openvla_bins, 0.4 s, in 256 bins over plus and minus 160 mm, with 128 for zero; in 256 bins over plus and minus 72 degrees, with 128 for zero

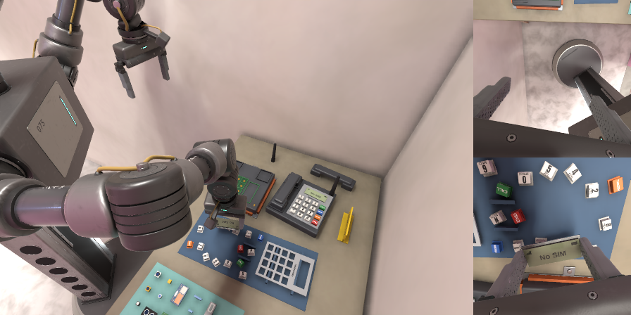R -27 196 771, 2 70 72, -99 -10 14, 73. L -244 -205 714, 1 70 71, -62 57 -54, 110. Base. Camera 754, -1 -70 -71

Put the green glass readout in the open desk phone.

162 83 169 130 78 76 165 128 128 128 128 128 128 255 128 128 128
